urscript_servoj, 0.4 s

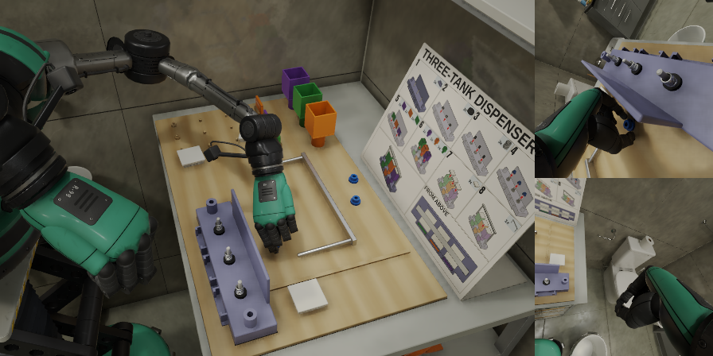R joints 132 74 -72 141 99 -115 88, 312 -237 321, 0 1 -100, 90 -44 -1, 0, tips 16 37 123, 18 49 125, 7 44 68, -10 41 61, -22 40 55. L joints 82 40 -84 95 100 -53 -59, 511 30 25, 24 -4 -97, 18 98 0, 13, tips 15 -27 124, 15 -67 126, 7 -43 74, -9 -41 66, -22 -39 60. Torso joints 231. Base. Camera 413 -546 729, 10 73 -68, 99 -14 0
servoj([2.3119, 1.2922, -1.2570, 2.4634, 1.7239, -2.0101, 1.5376]) # right
rq_move(255) # right
set_thumb([0.016, 0.037, 0.123]) # right
set_index([0.018, 0.049, 0.125]) # right
set_middle([0.007, 0.044, 0.068]) # right
set_ring([-0.010, 0.041, 0.061]) # right
set_little([-0.022, 0.040, 0.055]) # right
servoj([1.4353, 0.7013, -1.4748, 1.6510, 1.7444, -0.9212, -1.0324]) # left
rq_move(219) # left
set_thumb([0.015, -0.027, 0.124]) # left
set_index([0.015, -0.067, 0.126]) # left
set_middle([0.007, -0.043, 0.074]) # left
set_ring([-0.009, -0.041, 0.066]) # left
set_little([-0.022, -0.039, 0.060]) # left
set_torso([0.231])
set_base([0.000, 0.000, 0.0000])

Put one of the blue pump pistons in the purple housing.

set_thumb([0.016, 0.039, 0.122]) # right
set_index([0.017, 0.050, 0.125]) # right
set_middle([0.007, 0.044, 0.069]) # right
set_little([-0.021, 0.040, 0.055]) # right
servoj([1.4358, 0.7019, -1.4748, 1.6521, 1.7439, -0.9211, -1.0317]) # left
rq_move(241) # left
set_thumb([0.015, -0.032, 0.124]) # left
set_index([0.016, -0.060, 0.126]) # left
